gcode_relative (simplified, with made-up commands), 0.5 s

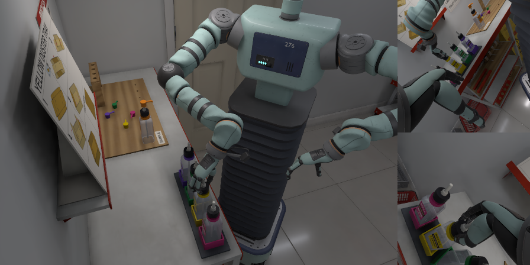R 526 -48 170, 0 0 -100, 91 -41 -1, 26, tips 7 19 104, 18 57 105, 3 59 105. L 338 212 182, 0 0 -100, -50 87 0, 81, tips 13 10 103, 18 -89 104, 3 -90 105. Base. Camera 1042 192 879, -68 -34 -65, -46 89 1

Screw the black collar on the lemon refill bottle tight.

T1 G91 G1 X0.4 Y0.1 Z-1.0 A0.1 B-0.1 C-2.6 S11.3
T1 M100 (thumb) 3.4 0.1 0.0
T1 M100 (middle) -0.1 -0.9 -0.9
